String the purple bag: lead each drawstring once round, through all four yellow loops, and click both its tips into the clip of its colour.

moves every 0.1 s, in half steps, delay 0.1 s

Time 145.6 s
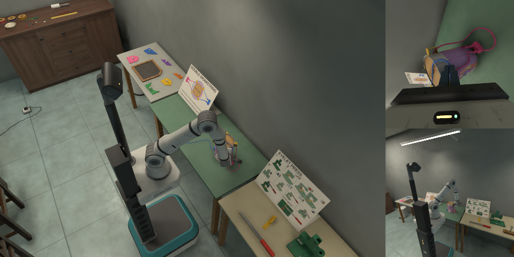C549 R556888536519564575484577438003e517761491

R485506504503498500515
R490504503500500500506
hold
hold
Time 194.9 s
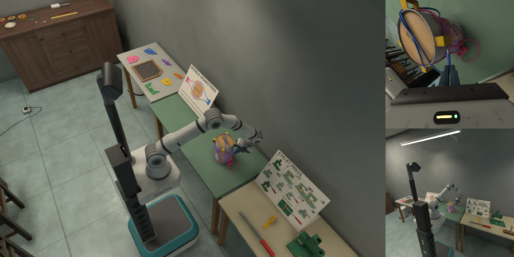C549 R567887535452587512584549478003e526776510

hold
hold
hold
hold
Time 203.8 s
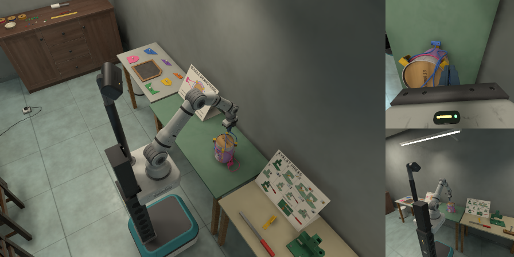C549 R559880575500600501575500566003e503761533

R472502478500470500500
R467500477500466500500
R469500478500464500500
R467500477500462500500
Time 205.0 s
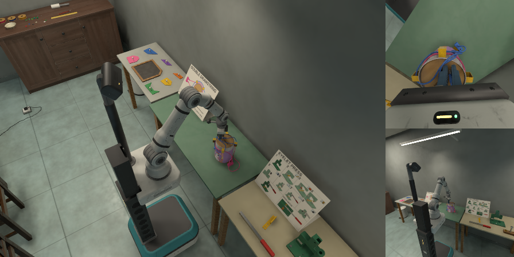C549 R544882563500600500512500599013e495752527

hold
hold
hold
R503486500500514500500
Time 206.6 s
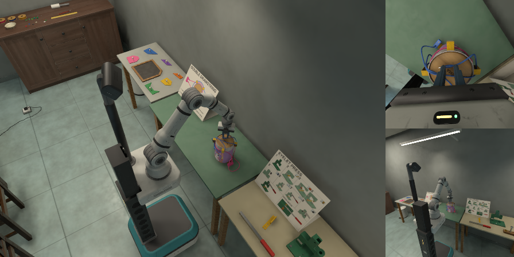C549 R553879562500600500596500473019e498753526

R520498497500606500500
R517500497502608501500
R518500498502608501500
R520500497500606500500
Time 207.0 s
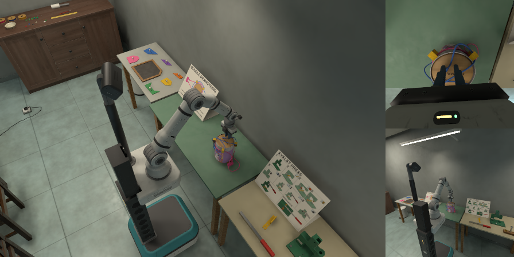C549 R557879561500600500552500414019e500755526

R517500497500598500500
R511500498500564500500
R504500498500528500500
hold
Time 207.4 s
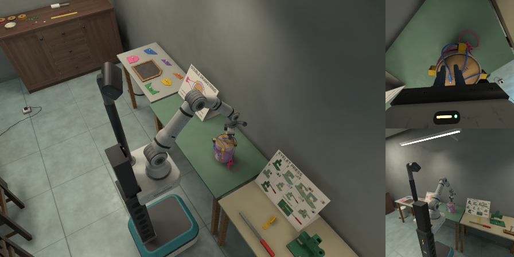C549 R560879561500600500490500401019e502756526

hold
hold
R489504505500496500503
R481510509500494500500
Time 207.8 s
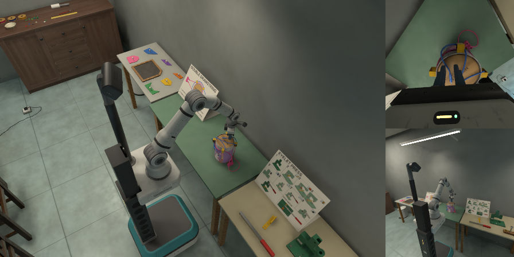C549 R560879561500600500487500401019e502756526

R484514508
R495516504501498498496
R500512500
R498506499
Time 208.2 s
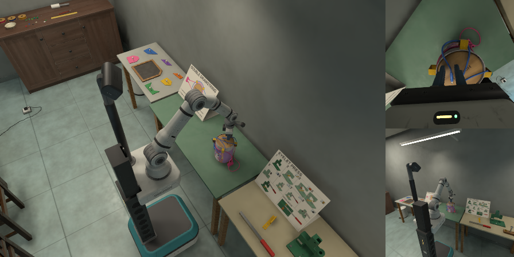C549 R558882562500600500490500401022e502757527

hold
hold
R500500500500500500484
hold
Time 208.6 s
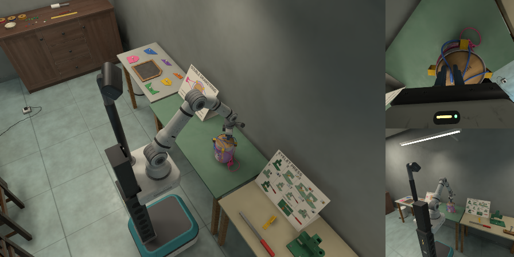C549 R558882562501600500490500401012e502757527

hold
hold
hold
hold
R515482506493504503500
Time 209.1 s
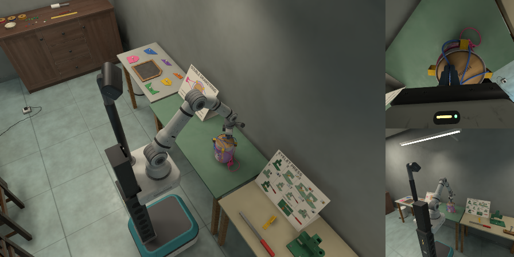C549 R558882562501600500490500401003e502757527

R531470515486508502500
R549478525478512504500
R558498529472514505500
R561514531465514507500
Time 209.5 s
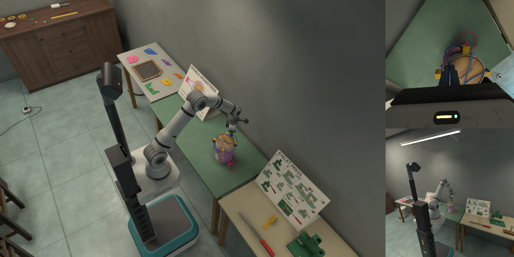C549 R564878565498599489484489402003e504760530

R554524528460514508500
R531538519454510509500
R507546510454504509500
R497534505468500507500
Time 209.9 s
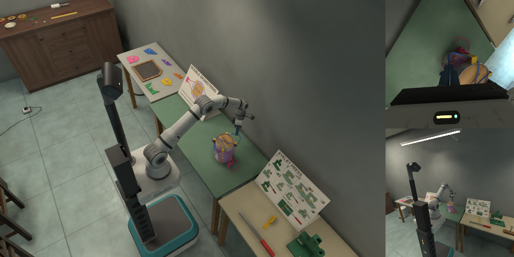C549 R573884570490592461478460411003e514781542

hold
hold
hold
hold
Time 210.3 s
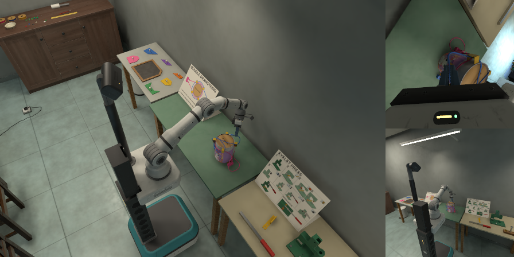C549 R573887571488587453479451415003e516791548

R484502501484500506500
R469502502469500510500
R464504509464500509500
R470502508471500506500
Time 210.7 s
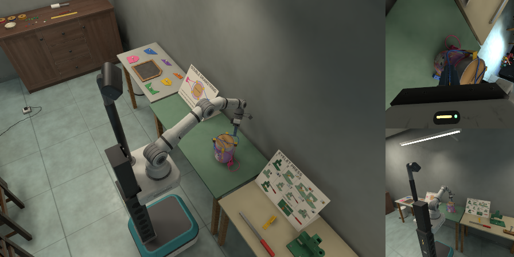C549 R569887571485580441481439423003e516796551

R472502505482500504500
R475502504489500502500
R479504505494500501500
R483506503496500502514
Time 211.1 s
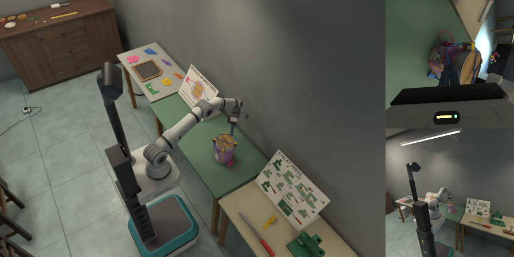C549 R564888573483571432482430431003e514802556

R492506501499500502506
hold
R499500502
hold
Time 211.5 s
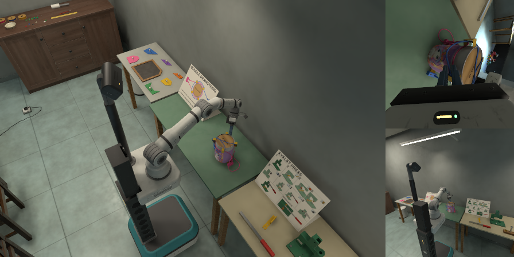C549 R562889573483571431483429431008e513803557

hold
hold
R505490511506500499500
R508480523511500498500
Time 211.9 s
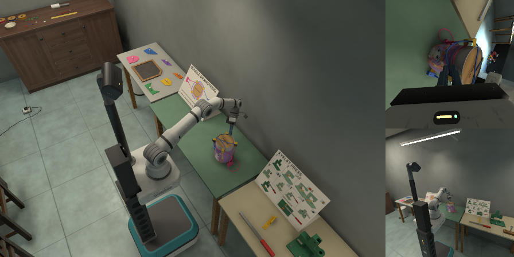C549 R562889573483571432483429431008e513803557

R510474531515502496500
R505478531513502495500
R483486524511500495500
R461496517508500499500
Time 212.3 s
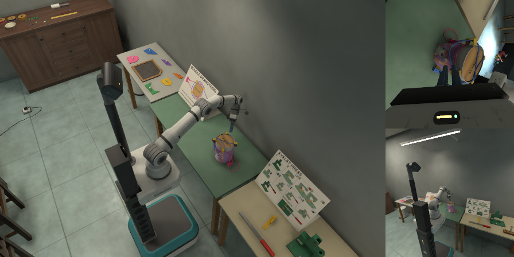C549 R564884579484577439481437425008e513800556

R464498509
hold
R498500499
hold
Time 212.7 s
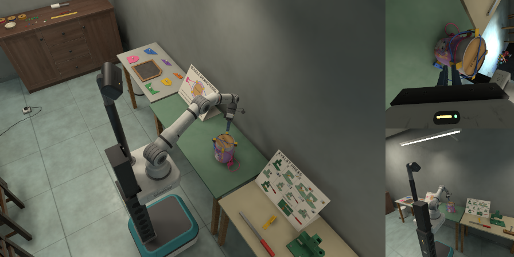C549 R558884581484579441480439424008e510794557

hold
R474500506501498498500
R451502510
R454506499496498499500
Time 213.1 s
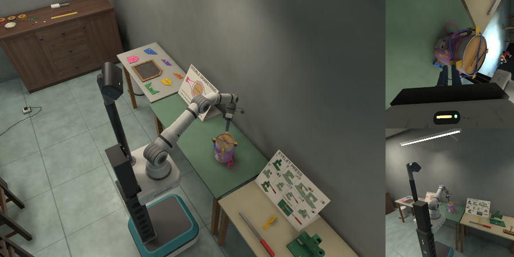C549 R555885581485579441481439423008e509793557

R477512484492500501500
R495518477493500503500
R495516477493500503500
R494512481494500501500
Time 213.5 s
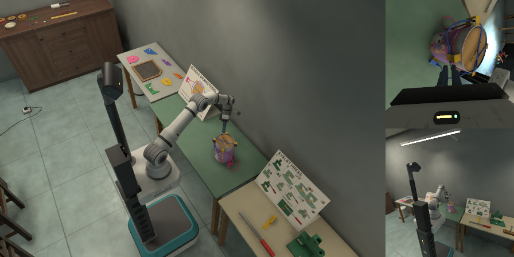C549 R551887578485577438482436426008e506791558

R496512485494500501500
R500508490
R499504494
hold
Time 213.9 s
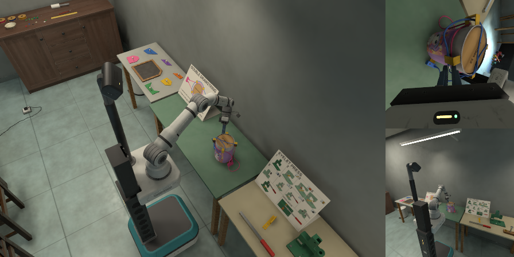C549 R550889576484574435482433428008e507792558

hold
R500500500500500500492
hold
hold
hold
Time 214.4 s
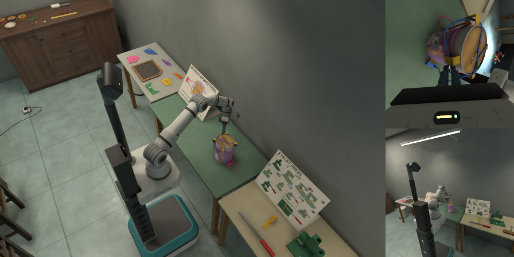C549 R550889575484575435482433428004e507792558

hold
hold
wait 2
R488498506522502496500
R474496513544502490500
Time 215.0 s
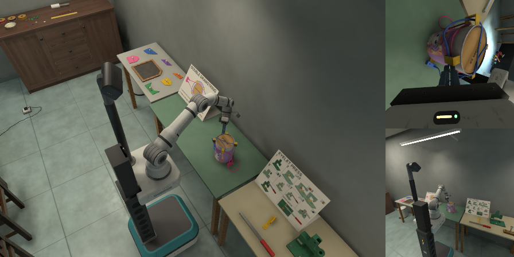C549 R550889576484575435482433428003e507792558

R461490517554502487500
R455484522551502487500
R452472533541502490500
R449456540530502492500
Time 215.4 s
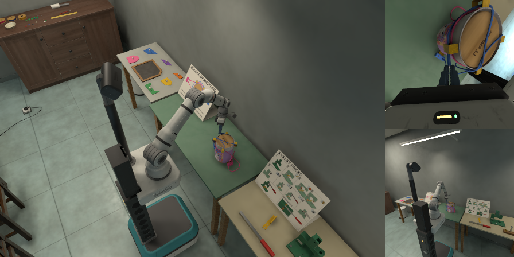C549 R543888579491592463477461411003e500772550

R447438551518502496500
R447426558511504498500
R450420560507504500500
R450420560506506499500
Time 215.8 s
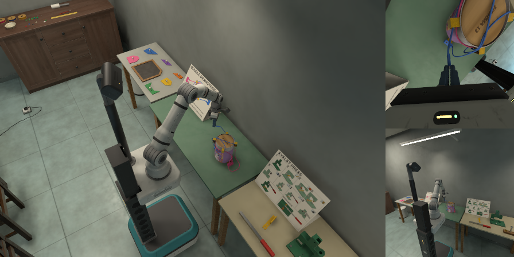C549 R532876589494597478474477406003e490760546

R447420561507506497500
R447420561507504497500
R448420559507504500500
R448420559507504500500
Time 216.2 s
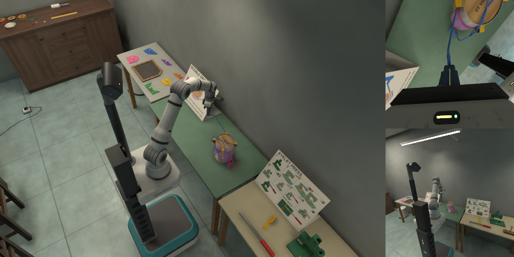C549 R522860601495598483470482406003e480754545

R447422561507504497500
R447422561507504497500
R447420561507506497500
R450420560506506499500
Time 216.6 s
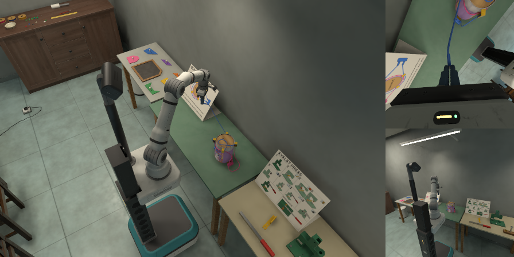C549 R511844613496599487467487406003e473750545

R450420560507504497500
R448422559508504499500
R448422559508504499500
R448422559507504497500
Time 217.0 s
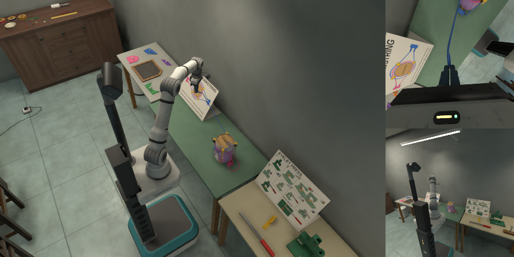C549 R500827625497600492464492407003e467749546

R449422562507504497500
R449420562507506497500
R448420559506506499500
R451428556506504499500
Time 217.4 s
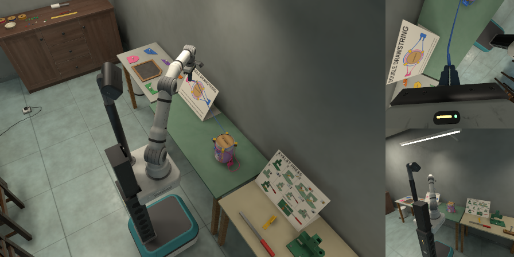C549 R490811638499600497461497408003e462751551

R467456536504502498500
R488482514
hold
R503500500
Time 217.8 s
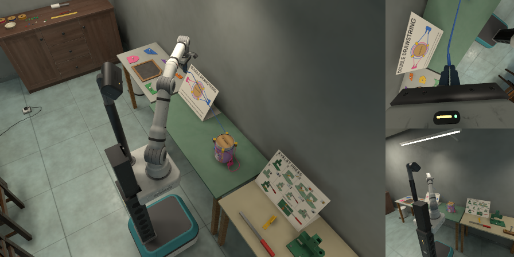C549 R483801645500600500459500409003e460755556

hold
hold
hold
hold
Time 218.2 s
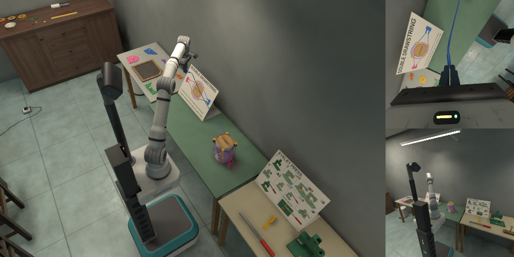C549 R483801646500600500459500409003e460755556

R528526478500480500500
R555554453500462500500
R571570438500452500500
R571568438500452500500
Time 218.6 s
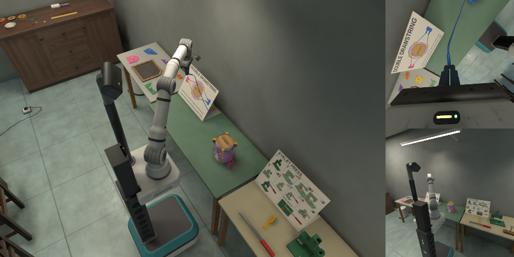C549 R488807641500600500471500404003e462752552

R568570443500450500500
R570570442500450500500
R572570440500452500500
R569568441498452499500
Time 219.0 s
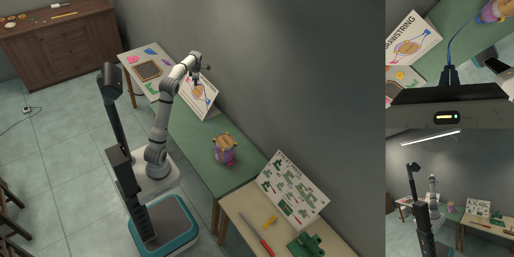C549 R503821629500600500506500400003e467748545

R569568441500452497500
R569568441501450498500
R569568441500450500500
R569570441498450499500
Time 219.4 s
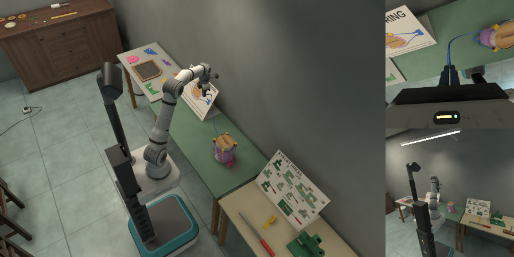C549 R517835617500600501539501408003e473747540

R570570442498452499500
R569570441500452500500
R569568441500452500500
R566566441501452498500
